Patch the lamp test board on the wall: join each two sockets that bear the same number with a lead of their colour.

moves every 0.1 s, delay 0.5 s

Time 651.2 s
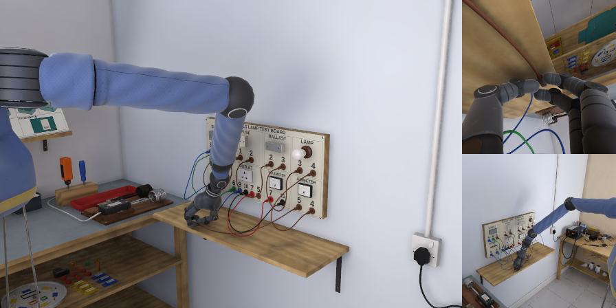C514 R462687713463584540409477464000t500489658i515515661m485502656e498544591

hold
hold
hold
hold
R503489490500503502500t500507495i500490494m500499499
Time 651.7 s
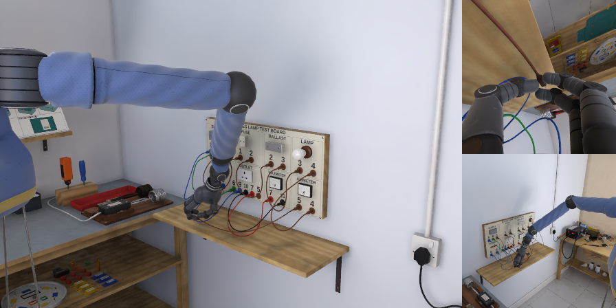C514 R462681713463584540409477464000t500489659i515515661m485504658e499541589

R509480481500507504500t500508495i500489494m500498499
R514477477501511506500t500509494i500488493m500497498e515495465
R515478479501514508500t500508495i500489494m500498499
R515481483500515509500t500509494i500488493
R515484486500514509500t500508495i500489494
R515487490501514509500
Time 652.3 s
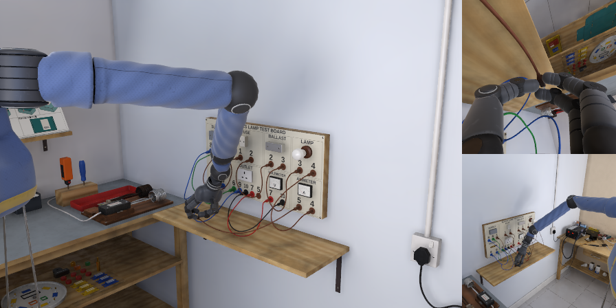C514 R463679710463583541409475468000t500489659i515515661m485503658e500540587

R514489491501515509500
R513491491501515509500i500488494
R514492491501515508500
R513494491500515508500
R513494493501515509500e502506484
